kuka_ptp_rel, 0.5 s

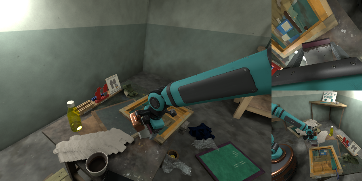R joints 6 4 126 -4 37 -69, 649 -67 75, 23 -6 -97, -88 40 -23, 85. Camera 395 325 569, 57 -64 -52, -72 -69 6

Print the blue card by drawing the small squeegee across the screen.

PTP_REL {A1 -10.32, A2 -0.45, A3 2.77, A4 -14.55, A5 4.71, A6 -16.28}
GRIP(74.5)
